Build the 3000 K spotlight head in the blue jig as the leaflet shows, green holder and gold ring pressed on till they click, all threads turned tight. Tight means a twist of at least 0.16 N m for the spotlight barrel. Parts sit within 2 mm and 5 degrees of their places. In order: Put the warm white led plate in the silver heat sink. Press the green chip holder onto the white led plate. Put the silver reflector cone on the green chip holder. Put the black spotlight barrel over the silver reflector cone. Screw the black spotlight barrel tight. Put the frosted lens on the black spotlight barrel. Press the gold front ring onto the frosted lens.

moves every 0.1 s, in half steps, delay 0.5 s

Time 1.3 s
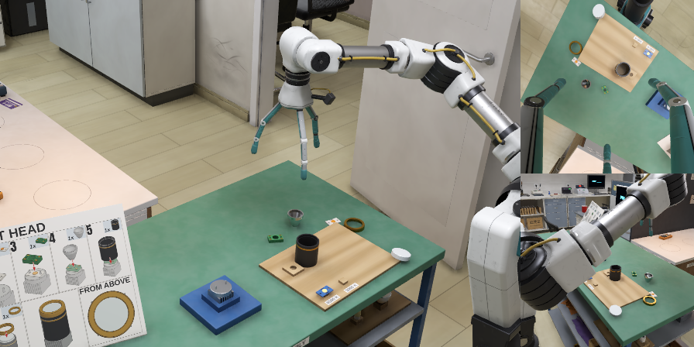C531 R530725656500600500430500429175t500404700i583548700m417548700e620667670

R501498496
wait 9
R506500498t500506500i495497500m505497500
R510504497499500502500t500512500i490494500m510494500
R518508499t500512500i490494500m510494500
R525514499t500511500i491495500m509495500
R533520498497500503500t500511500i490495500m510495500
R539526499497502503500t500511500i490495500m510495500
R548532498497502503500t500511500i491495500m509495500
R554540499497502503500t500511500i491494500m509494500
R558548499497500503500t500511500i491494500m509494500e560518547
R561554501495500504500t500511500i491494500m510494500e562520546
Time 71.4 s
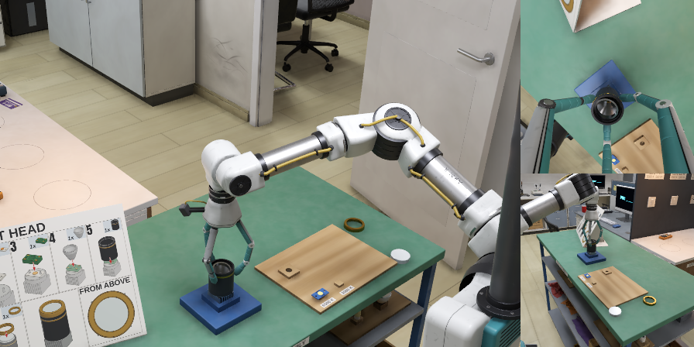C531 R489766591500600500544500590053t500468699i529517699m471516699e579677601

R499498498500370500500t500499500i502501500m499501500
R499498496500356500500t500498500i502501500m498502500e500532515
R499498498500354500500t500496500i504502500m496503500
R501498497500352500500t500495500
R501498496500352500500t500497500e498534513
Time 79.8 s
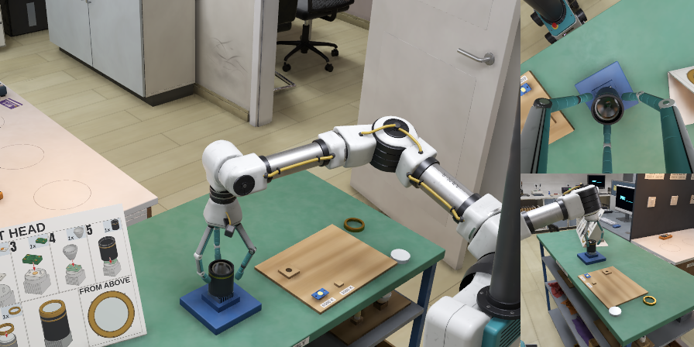C531 R489766591500600500400500509066t500460699i534519699m466520699e580689607

R501498496500352500500
R501498496500352500500e497520503
R501498497500352500500
R499498498500352500500e499518503
R501498497500352500500
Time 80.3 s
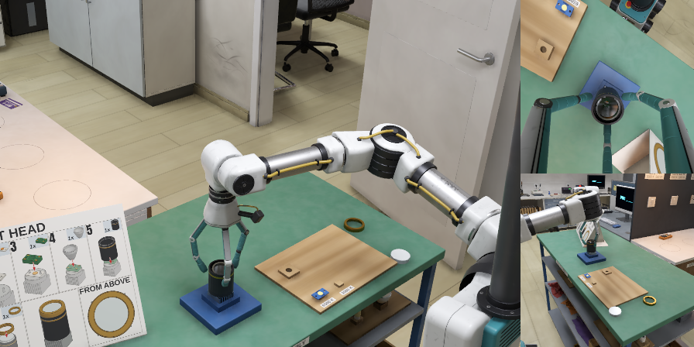C531 R489766591500600500453500412066t500460700i534519699m465520700e580694608

R501498497500352500500e496516501
R499496496500356500500
R501498497500380500500
R501498496500410500500e500506500
R499498496500448500500
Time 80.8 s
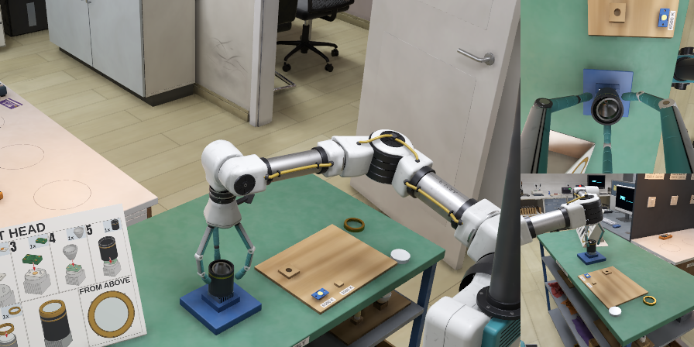C531 R489766591500600500555500416066t500460700i534519699m465520700e579697609

R499496498501474502500
hold
R501498497
hold
hold
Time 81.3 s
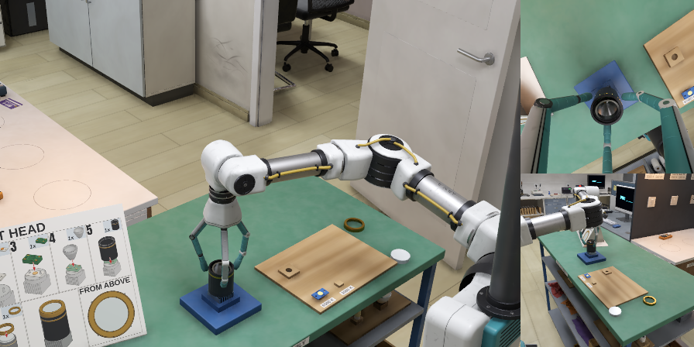C531 R489766591500600500596500472066t500460700i534519699m465520700e579699609

Rt500505500i496498501m505497500
hold
Rt500505500i496498500
Rm502498499
Rt500506499i492495498m508495498
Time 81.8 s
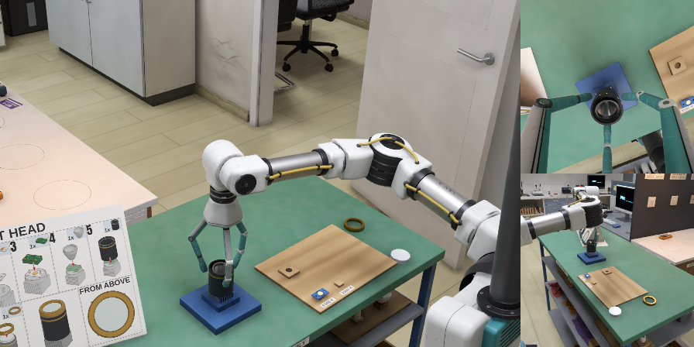C531 R489766591500600500597500474066t500460700i534519699m465520700e580699610

Rt500511497i486492496m515491496
Rt500515496i482489495m519489495
hold
R499498498502512499500t500513497
R501498497502536499500
R501498496502568499500i482490496
R501498496500602500500e499494498
R501498497500624500500
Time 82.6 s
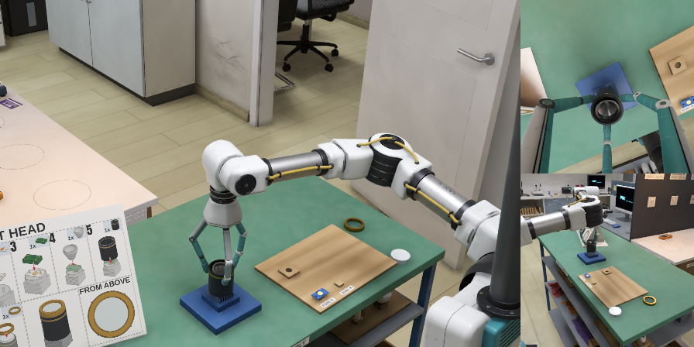C531 R489766591500600500597500474053t500467699i529516699m471517699e580699610

R499498498500636500500
R499498498500642500500e496486495
R499498498500644500500
R501498496500644500500
R501498496500642500500i481491495e501482496
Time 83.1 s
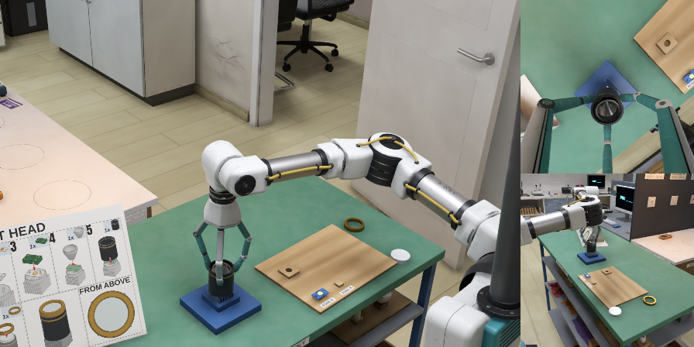C531 R489766591500600500565500424053t500467699i529516699m472517699e579698609

R501498497500642500500
R501498497502642499500
R501498497502644499500e498484494
R499498496502644499500
R499498498500644500500e498480492
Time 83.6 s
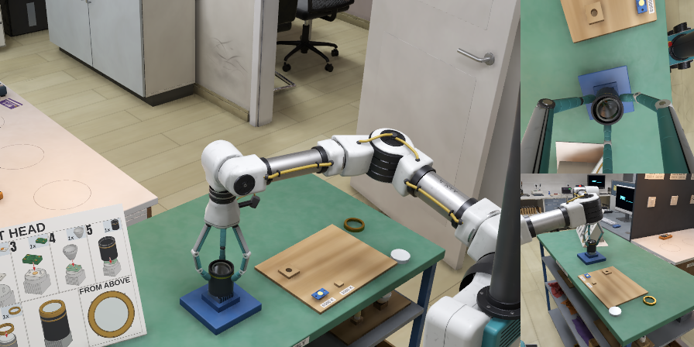C531 R489766591500600500469500405053t500467699i529516699m472517699e580695609

R499498498500642500500
R501498497500642500500
R501498497502642499500
R501498497502644499500
R501498497502644499500e498472486
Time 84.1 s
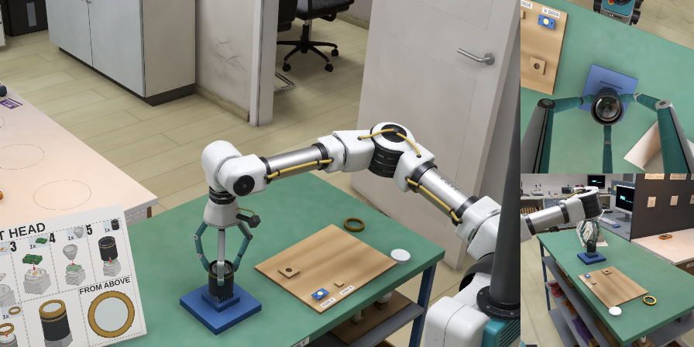C531 R489766591500600500402500478053t500467699i529517699m471517699e580691607

R501498497500644500500
R501498497501642502500e497464484
R501498497500642500500
R501498497500642500500
R501498497500628500500e495476485
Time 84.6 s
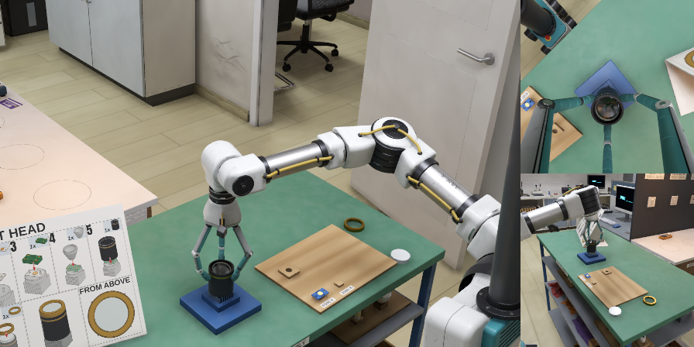C531 R489766591500600500424500565053t500468699i529517699m472517699e580687606

R501498497500604500500
R501498497500570500500
R501498496500538500500
Rt500512498i481492495
hold
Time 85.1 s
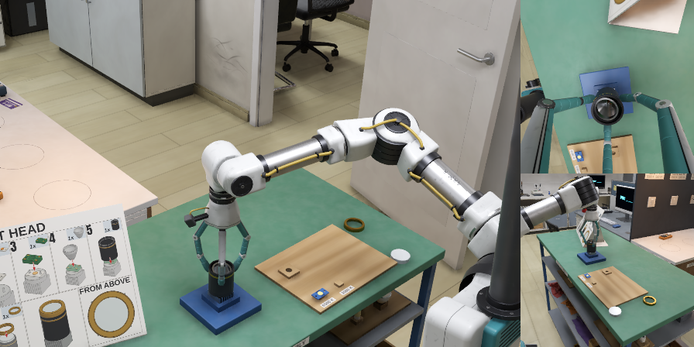C531 R489767591500600500514500599053t500467699i529516699m472517699e580680603

hold
hold
R501498497502496499500t500506499i490496498m509495498
R501498497502486499500t500500499i500500501m500500501
R501498497500446500500t500499500i501500500m499501500
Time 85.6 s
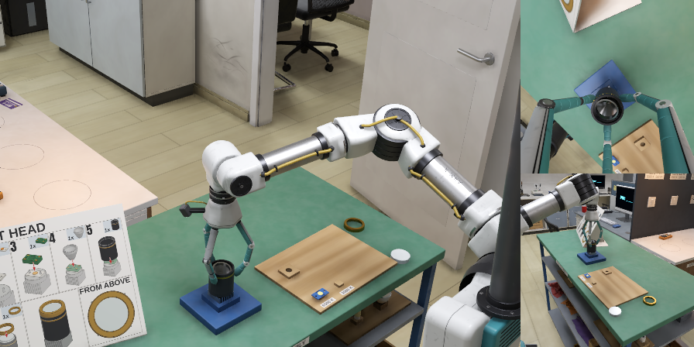C531 R489766591500600500544500590053t500468699i529517699m472517699e580678602

R501498497500402500500t500499500i502501500m499501500e500524513
R499498498500370500500t500498500m499501499
R499498498500356500500t500498500i502501500m498501500
R501498496500354500500t500496500i503502500m497502500e498534515
R501498497499352498500t500497500m497502500
R501498497500352500500i502501500
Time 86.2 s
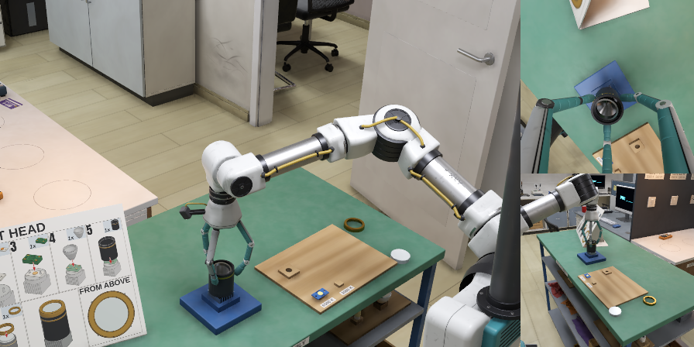C531 R489766591500600500511500599057t500465699i530518700m470518700e580680603

R501498496500352500500t500499501e496528508
R499498498500352500500i501500500
R499498498500352500500
R499498496500352500500e493526504
R501498497500352500500
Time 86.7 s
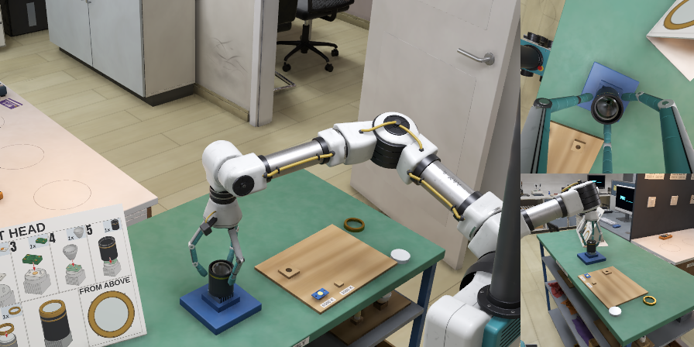C531 R489766591500600500419500559065t500461699i533520700m466520699e580686606

R499498498502352499500
R501498496502352499500e497520503
R499498496502352499500
R501498496500352500500
R501498496500352500500e495524504
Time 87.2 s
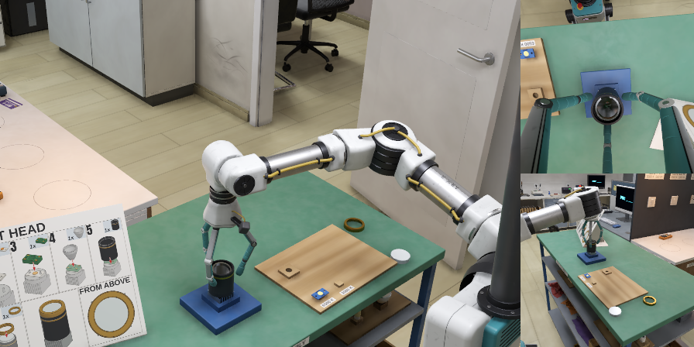C531 R489766591500600500406500467066t500460700i534520699m466520699e580691608

R501498497500352500500
R501498497500352500500e496514501
R501498497500352500500
R499496498500352500500
R499498496500356500500e496514499
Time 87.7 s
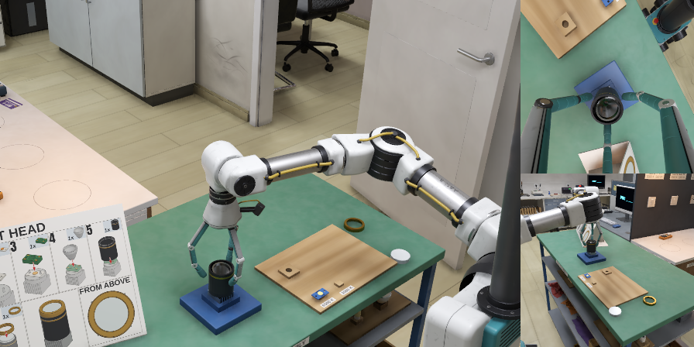C531 R489766591500600500483500401066t500460700i534520699m466520699e580696609

R499500496502378499500
R499498496502410499500
R501496497500446500500
hold
hold
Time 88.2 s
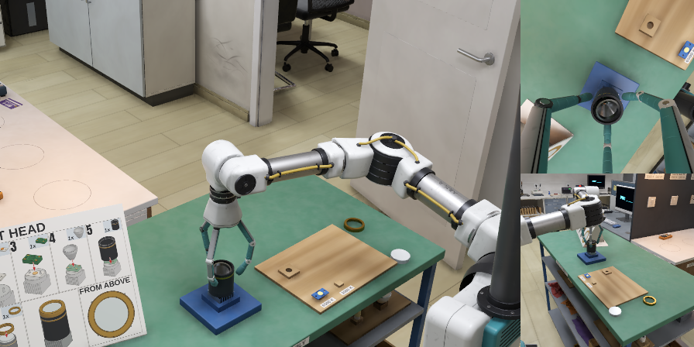C531 R489766591500600500578500437066t500460700i534520699m466520699e579699609

hold
hold
Rt500503500i498499500m502498500
Rt500505500i496497500m504497500
Rt500505500
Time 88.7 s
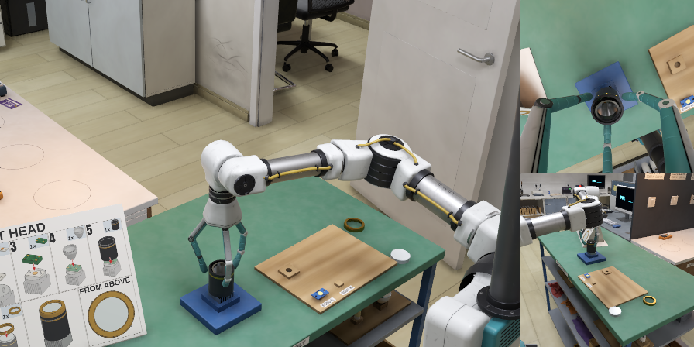C531 R489766591500600500597500474066t500460700i534520699m466520699e579700609

Rt500505500i496497500m504498500
hold
Rt500507498i491495498m509495498
Rt500512497i485492496m516491496
Rt500514496i482490495m518489495
R501498496502504499500
R501498496502524499500t500513497i484491496
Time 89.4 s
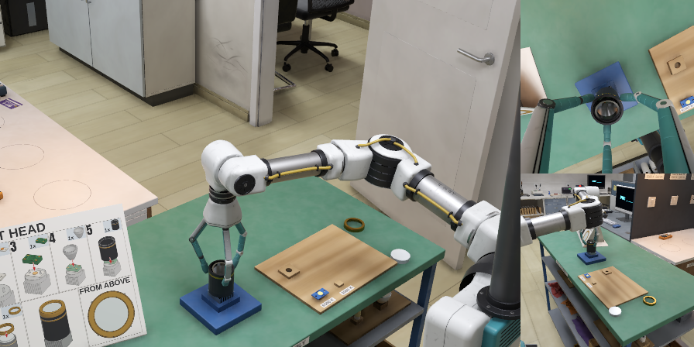C531 R489766591500600500597500474053t500467699i528516699m471518699e579700609

R501498496502550499500
R501498496501586502500e500494500
R501498497501614502500
R501498497501632502500e502486499
R499498498500640500500
R499498496500642500500i483492496m516488496e498482494
R499498496500642500500
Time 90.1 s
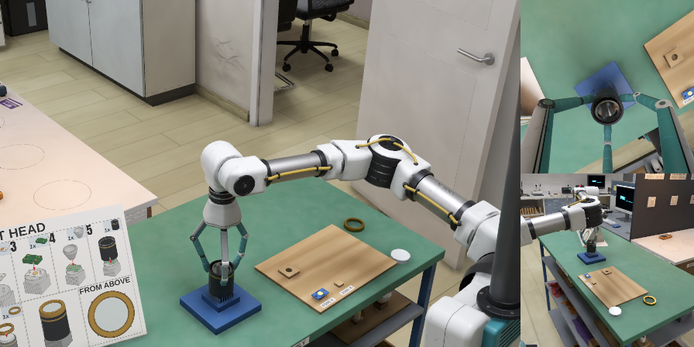C531 R489767591501600500588500452053t500468699i529516699m471518699e579700609

R501498496500642500500
R501498497500644500500e499486496
R501498497500644500500
R499498498502644499500
R499498498502642499500e498482492
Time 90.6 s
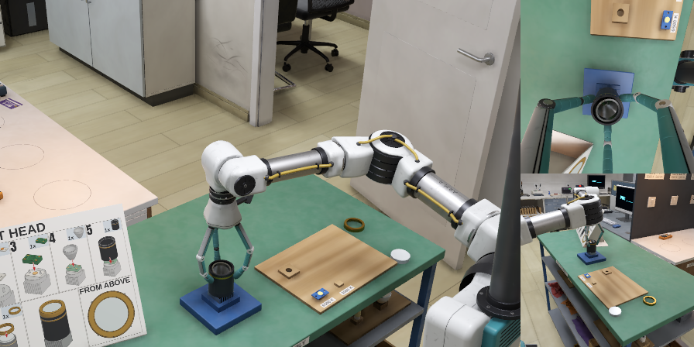C531 R489766591500600500509500400053t500468699i528516699m471518699e580696609

R499498498500642500500
R501498497500642500500
R501498497500644500500e500480494
R501498497500644500500
R499498498502644499500
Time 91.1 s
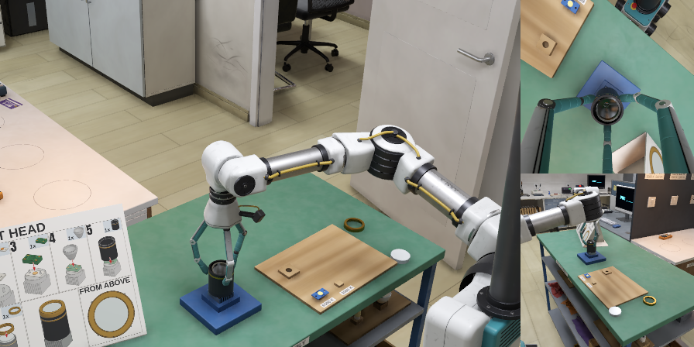C531 R489767591500600500419500441053t500468699i528516699m471517699e580693608

R501498497502642499500e498476488
R499498498500642500500
R501498497500642500500
R501498497500644500500e496476487
R501498497500644500500
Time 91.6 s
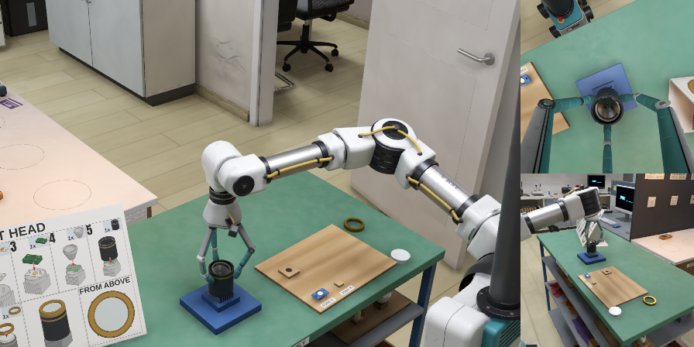C531 R489767591500600500408500539053t500468699i528516699m471517699e580689607

R501498497502638499500e494470481
R501498497500616500500m515487496
R499498498500588500500
R499498498500554500500i479496495m512485496
Ri477498495
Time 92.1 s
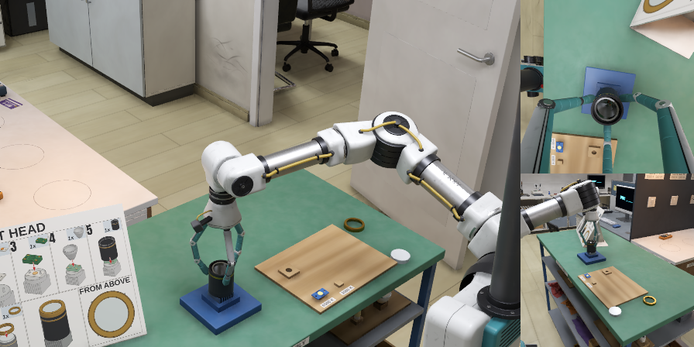C531 R489767591500600500485500599053t500468699i529515699m471518699e580683604

Ri476502496m511483496
hold
Ri476504495m511481495
Ri476505495m511480495
Rt500506499i490500498m506490498
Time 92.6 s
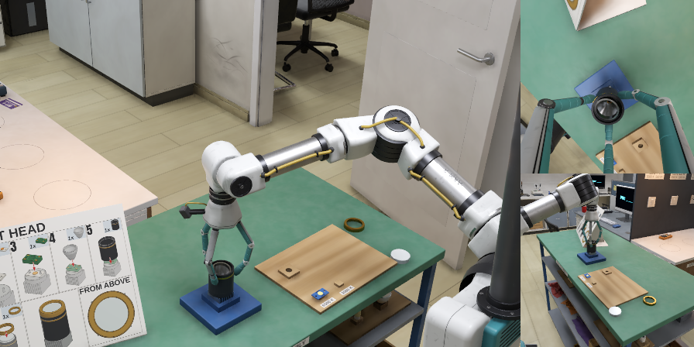C531 R489767590500600500543500590053t500468699i532510699m473519699e579679602

Rt500499500i501500500m501500500
Rm500501500
Rt500499500i501502500m499501500
Rt500499500i501502500m498501500
Rt500498500i502502500m497501500
Rt500495500i504506500m495501500
Rt500494500i502507500m495500500
Rt500497500
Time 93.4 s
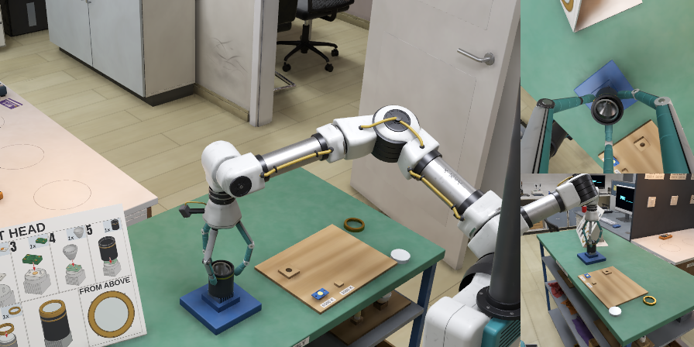C531 R489767591500600500544500590057t500465699i533511699m471521699e580679602

Ri499503500m498499500
Ri499502501
Rt500500501
hold
hold
hold
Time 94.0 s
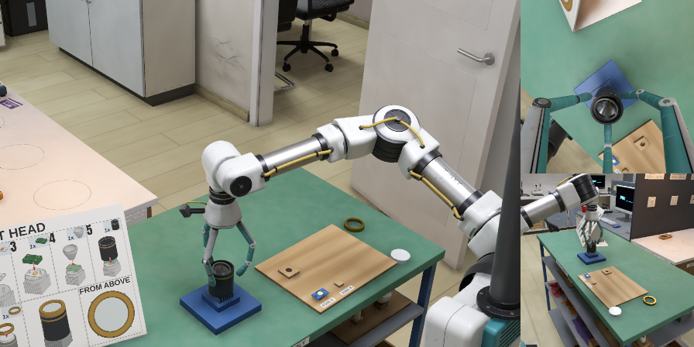C531 R489767591500600500544500590068t500460699i535520700m465520699e580679602

R501494496t500495500i505503500m495503501
R501490496t500489500i510506500m490506501
R499484496t500485500i514508500m486508500
R499478498t500483500i515509500m485508500
R499472498t500483500i515509500m485509500
R501466497t500483500i515509500m485509500
R502460499t500483499i515509499m485509499
R503456503t500483499i515509499m485508499
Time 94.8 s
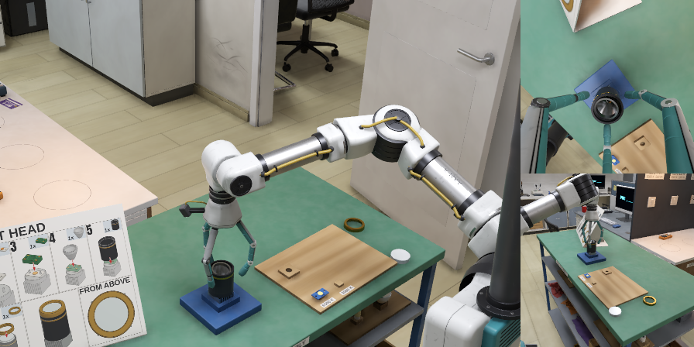C531 R489765591500600500544500590095t500446700i547527700m454527700e580679602

R506454513t500483500i515509500m485508500e509480495
R512456526t500483500i515508500m485509500e515482502
R521466540m490506500
R524478551i504502500
R526488557
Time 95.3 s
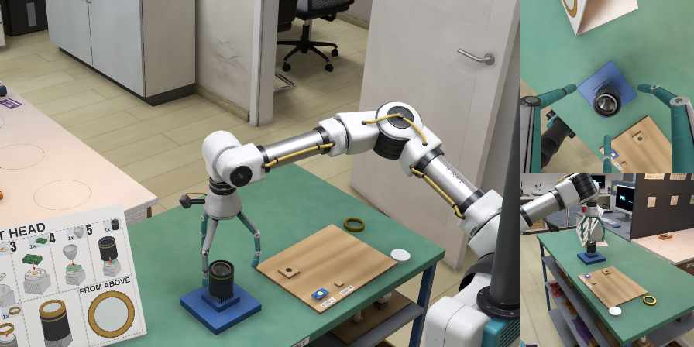C531 R489759591500600500544500590146t500420699i569540700m432540699e580676601

R525496555
R524502549
R521506542
R518510536
R515512529
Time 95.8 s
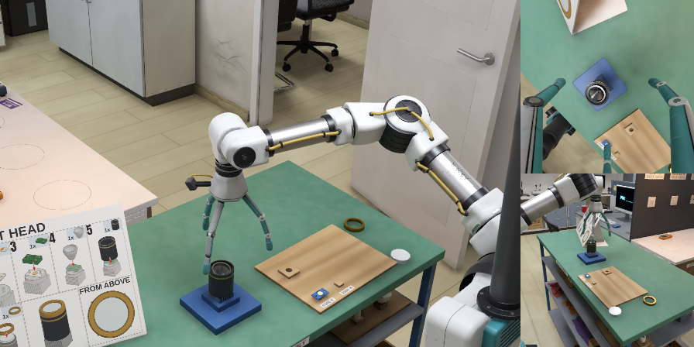C531 R493753600500600500544500590175t500403699i584548700m416548699e585674604

R512514524
R509514516
R505512509
R503508503
R503504501
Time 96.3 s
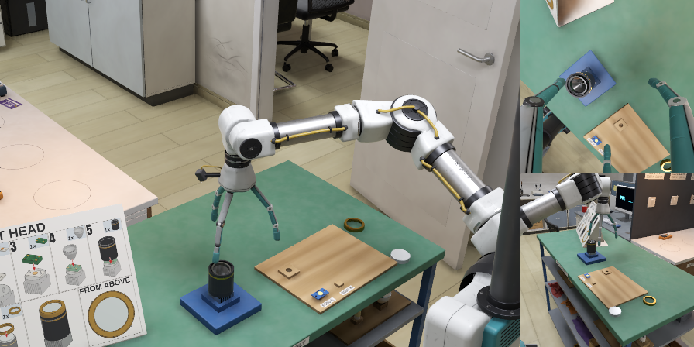C531 R498755610500600500544500590175t500403699i583548700m416548699e589676608

hold
hold
hold
hold
R502508499e500502500
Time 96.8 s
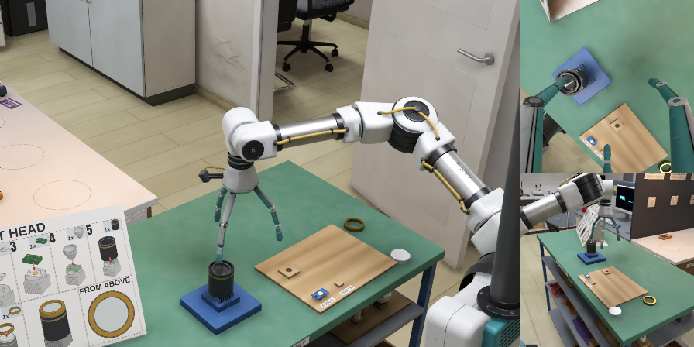C531 R499757612500600500544500590175t500403699i583548700m416548699e590677610

R505518503
R505526503
R503528501
R501524497
R501516497
R501508496
